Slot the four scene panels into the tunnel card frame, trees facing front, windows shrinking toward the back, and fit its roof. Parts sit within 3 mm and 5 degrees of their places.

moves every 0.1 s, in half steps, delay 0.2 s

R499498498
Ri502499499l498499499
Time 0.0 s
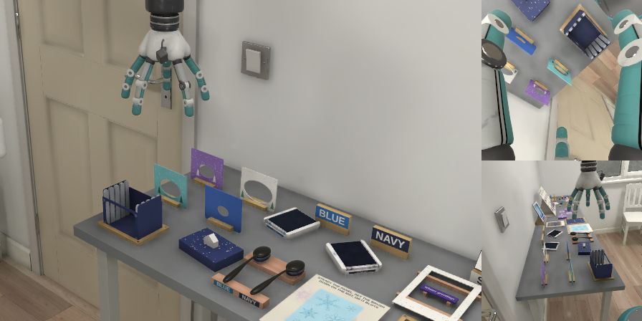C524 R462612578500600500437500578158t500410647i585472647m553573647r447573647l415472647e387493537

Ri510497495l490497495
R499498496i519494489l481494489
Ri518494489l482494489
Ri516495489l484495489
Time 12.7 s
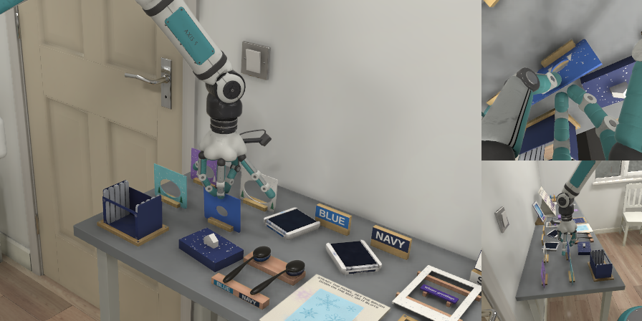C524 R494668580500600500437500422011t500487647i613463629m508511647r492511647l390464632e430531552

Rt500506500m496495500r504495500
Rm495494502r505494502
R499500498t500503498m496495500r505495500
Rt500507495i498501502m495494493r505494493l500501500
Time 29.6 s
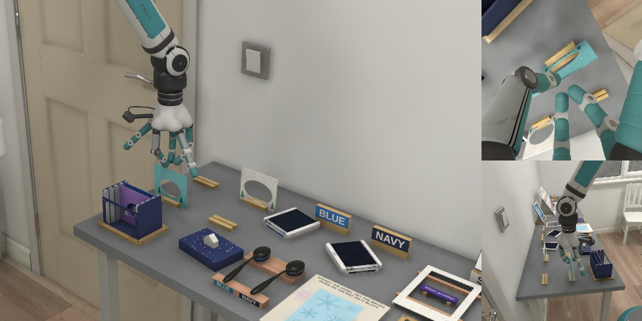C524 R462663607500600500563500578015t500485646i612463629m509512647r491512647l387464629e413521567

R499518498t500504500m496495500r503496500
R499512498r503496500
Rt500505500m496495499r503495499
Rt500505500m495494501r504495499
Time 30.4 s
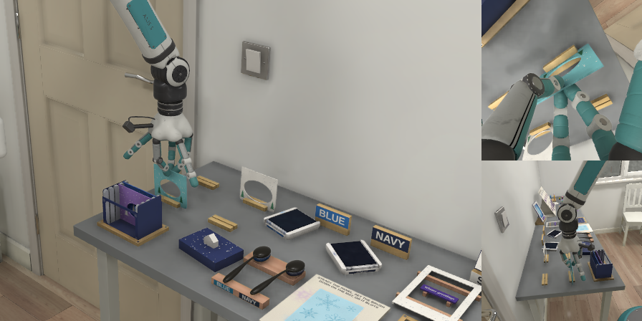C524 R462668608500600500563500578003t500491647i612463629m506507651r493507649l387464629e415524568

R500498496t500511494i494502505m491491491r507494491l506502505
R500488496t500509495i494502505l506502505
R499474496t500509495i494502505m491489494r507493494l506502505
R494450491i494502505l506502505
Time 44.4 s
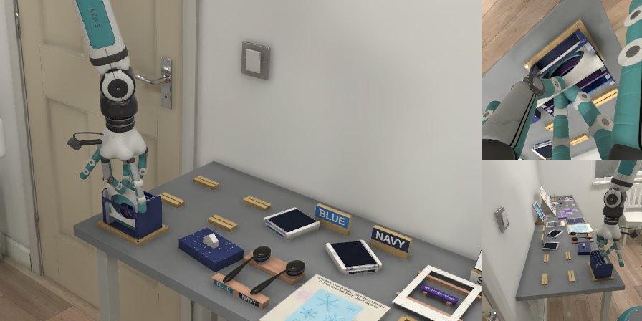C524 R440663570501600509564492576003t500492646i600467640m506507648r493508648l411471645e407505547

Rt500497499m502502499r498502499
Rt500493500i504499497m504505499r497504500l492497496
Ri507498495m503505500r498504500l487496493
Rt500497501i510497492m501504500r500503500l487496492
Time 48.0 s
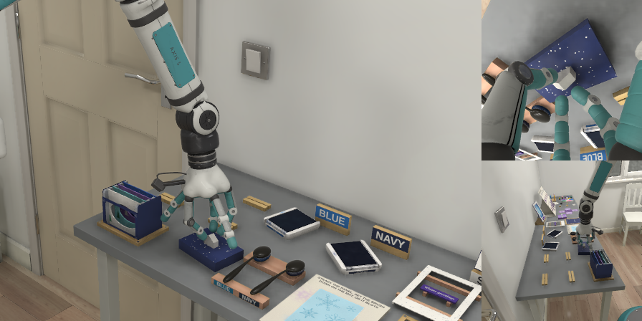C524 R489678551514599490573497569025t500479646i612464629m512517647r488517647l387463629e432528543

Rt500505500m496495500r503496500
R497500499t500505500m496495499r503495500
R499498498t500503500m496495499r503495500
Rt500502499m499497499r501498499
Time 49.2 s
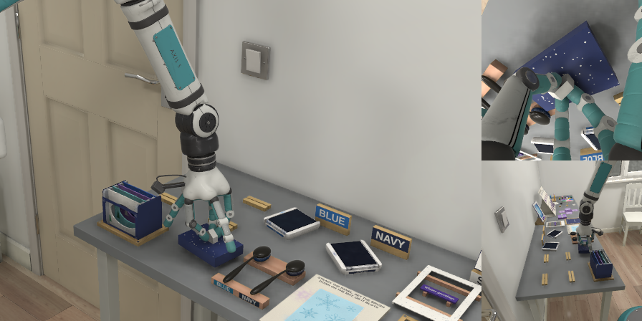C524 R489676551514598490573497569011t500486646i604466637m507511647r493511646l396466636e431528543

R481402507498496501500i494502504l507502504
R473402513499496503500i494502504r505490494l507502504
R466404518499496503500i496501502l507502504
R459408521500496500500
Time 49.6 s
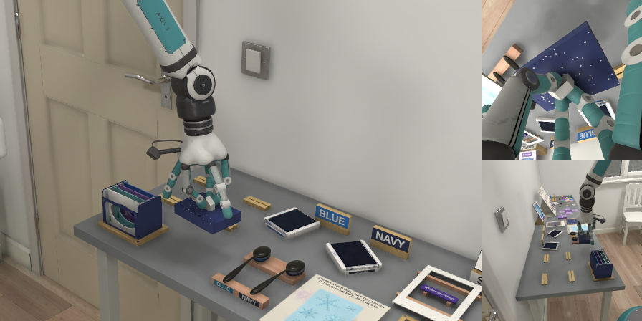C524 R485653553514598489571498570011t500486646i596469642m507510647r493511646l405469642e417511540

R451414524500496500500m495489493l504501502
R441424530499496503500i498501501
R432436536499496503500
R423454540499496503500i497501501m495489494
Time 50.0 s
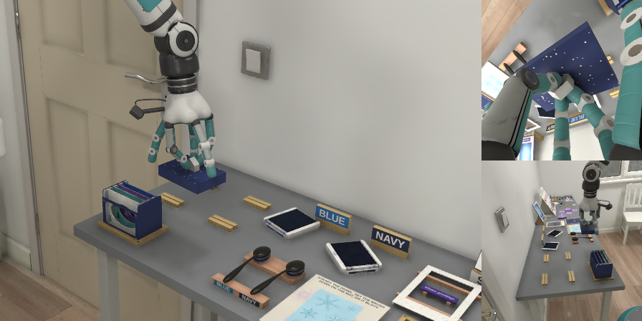C524 R477636557514598489569498572011t500486646i593469643m507510646r492510646l410471644e405502539

R418474542499496503500
R418508542500494500500i498501501
R422540538500494500500
R435564532501496502500
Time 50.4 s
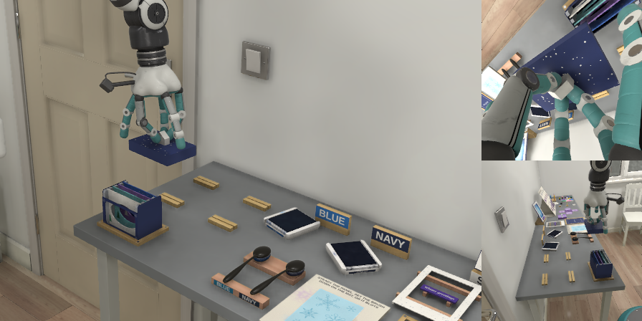C524 R460628567514598489567499575011t500486647i590471645m507510647r492510646l410471645e390495538

R450578525501496502500
R464582517501496502500
R474578510501496502500
R485558506
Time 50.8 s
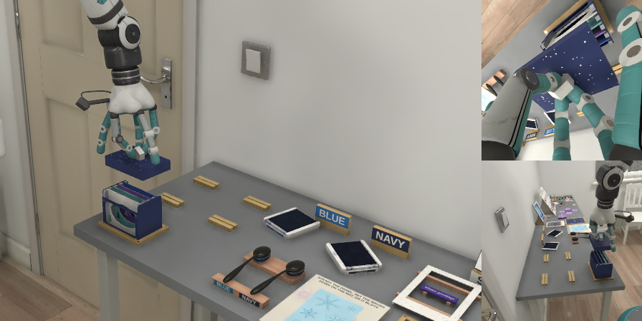C524 R446646574514598489564500577011t500486647i589471645m507510647r492510646l410471645e393498547

R492536501500498500500
R496516500
hold
Rt500514492m496489494r504491495
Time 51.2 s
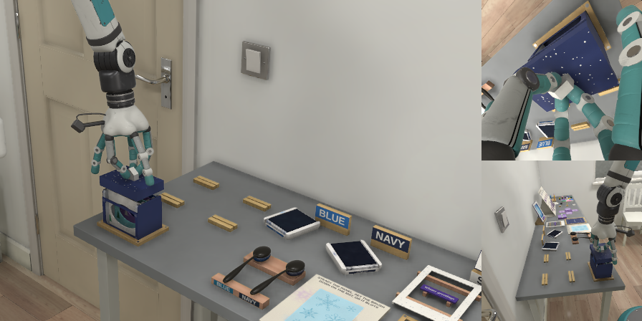C524 R443655575513598488562501578011t500486647i589471645m507510647r492510646l410471645e398503553

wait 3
R500498496
R502498495
hold
hold
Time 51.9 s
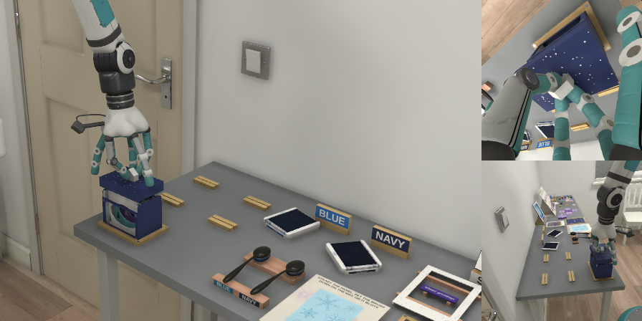C524 R443655575513598489562501578011t500486646i589471645m507510647r492511646l410471645e399503553

hold
R497504499503502501500
R497510499504502500500
R499512498
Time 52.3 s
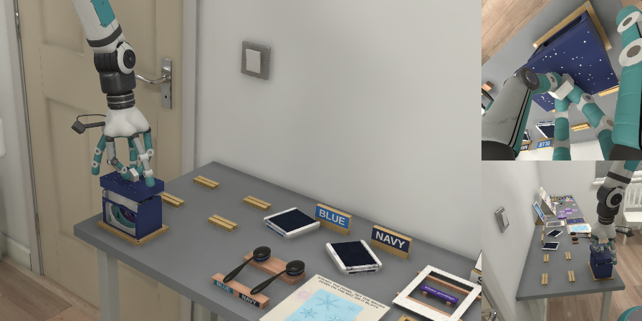C524 R444655575513599489563500578011t500486646i589471645m507510647r492511646l410471645e399503553

R499512498
R499512498
R499512498
R499514498
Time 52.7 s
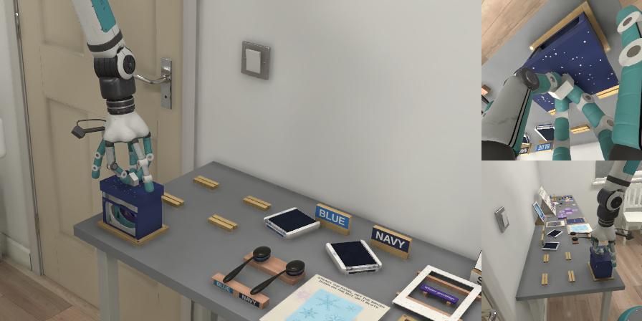C524 R443658576513599490563499578011t500486646i589471645m507510647r492511646l410471645e401505554

R499514498
R499512498m496488494r503490495
R499510496t500511494m497491495r502493496
R499506496t500504498m499497498r501498499
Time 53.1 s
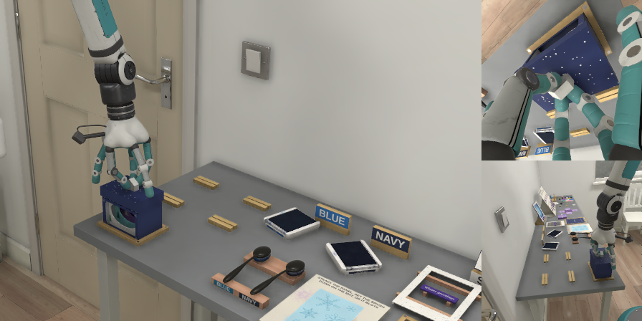C524 R444661576513599490563499578011t500486646i589471645m507510647r492511646l410471645e403506556

R501502497t500499500m500501500r500501500
R501500497
Rm501501500r499501500
Rt500499500
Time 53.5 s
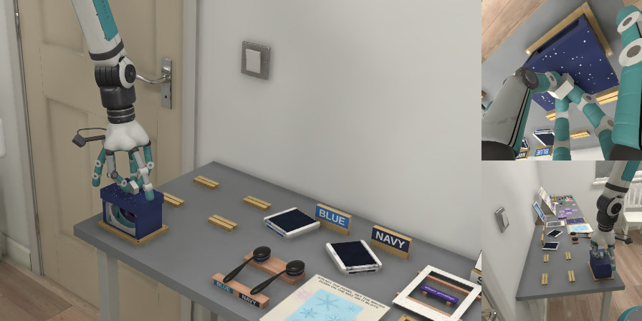C524 R444663576513599490563499578013t500484647i589471645m508511647r492512647l410471645e404507556

Rt500497500m502502500r498502500
Rt500493500i508497496m505506500r496505500l492498496
Rt500491500i513496492m507508500r494508500l485495491
Rt500491500i514495491m507509500r493509500l484495490
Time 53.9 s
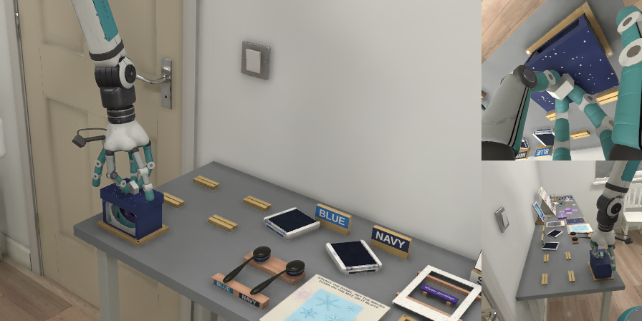C524 R444663575513599490563499578017t500482647i590471645m509513647r491513646l410471645e404507556

R499494498t500501500i513496491m501501500r499501500l486496490
R499482498t500501499i510496492m501502500r499501500l491497493
R497466497t500497500i508497494m502503500r498503500l494498495
R491442495t500492500m505507500r495506500
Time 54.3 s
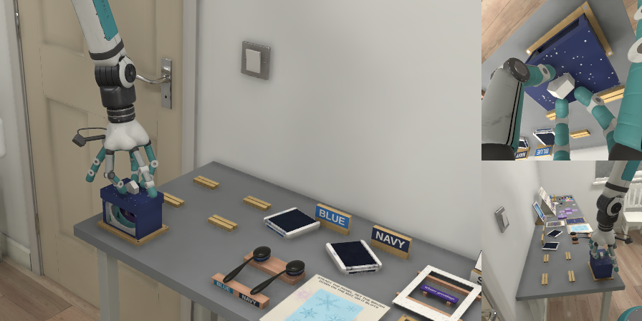C524 R444662576513599490563499578033t500475647i606466635m514519647r486520646l392465634e404507556

R485424489t500490500m506509500r494508500l498499498
R466426479t500489500i501500499m507509500r493509500
R452440472t500489500m507509500r493510500
R456466477501500502500t500489500m507509500r493510500
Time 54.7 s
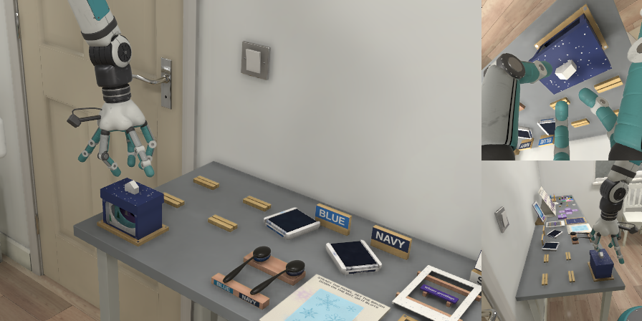C524 R439647573513599491563499578053t500465647i611464631m520528647r480527646l388463630e391497547

R472488483t500489500m507510500r493510500
R487498490t500489500i502499498m507510500r493510500
Rt500489500m507510500r493509500
Rt500489500m507509500r493509500
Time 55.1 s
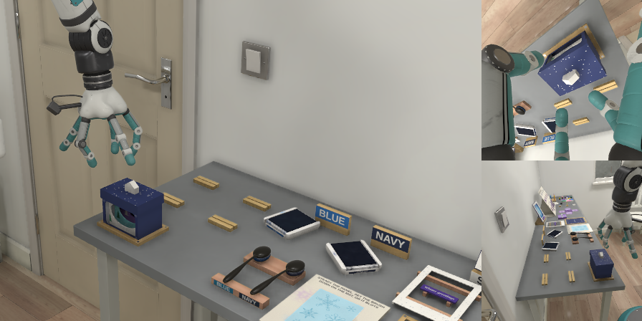C524 R433643570513599491563499578081t500451647i611464631m528539647r472539646l387463629e384494542

Rt500489500i501500499m507509500r493509500
Rt500489500m507509500r493510500
Rt500489500m507510500r493510500
R499498498t500489500m507510500r493510500
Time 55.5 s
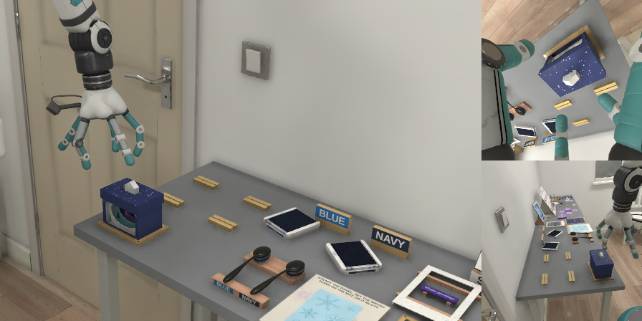C524 R433643570513599491563499578109t500437647i612464630m537550647r463550647l387463629e384494542

Rt500489500m507510500r493509500
Rt500488500m506509500r493509500
Rt500490500m506509500r494509500
Rt500489500m506509500r494509500
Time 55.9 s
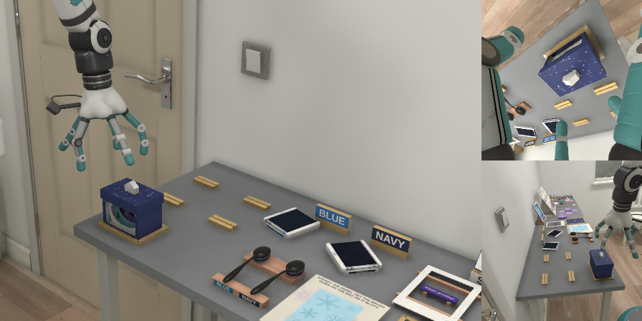C524 R433643570513599491563499578135t500424647i611464631m544561647r456561647l387463629e384494542

Rm506508500r495508500
Rt500495500
hold
hold
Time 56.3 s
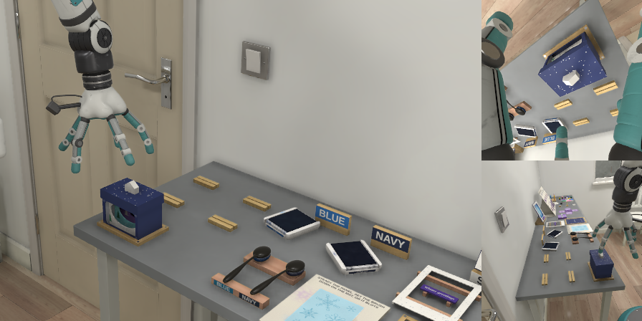C524 R433643570513599491563499578158t500411647i611464631m553572647r448572647l387463629e384494542

hold
hold
hold
hold
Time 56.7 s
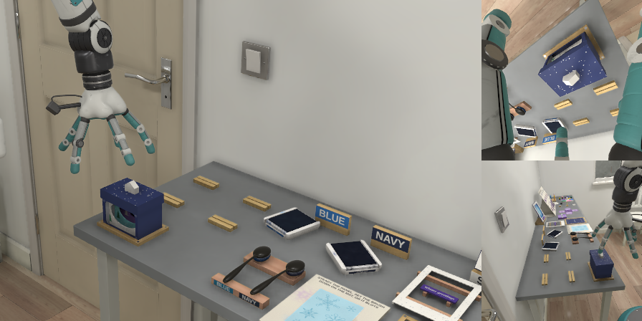C524 R433643570513599491563499578158t500410647i611464631m553573647r447573647l387463629e384494542

hold
hold
hold
hold
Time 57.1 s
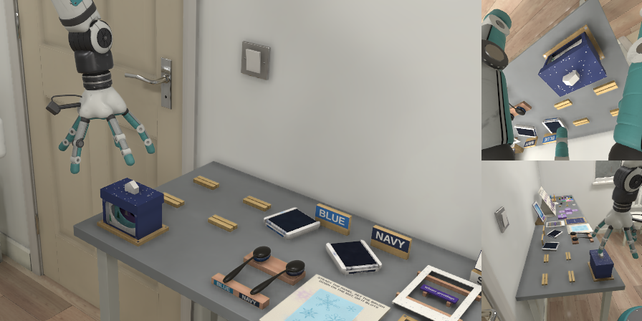C524 R433643570513599491563499578158t500410647i611464631m553573647r447573647l387463629e384494542

done
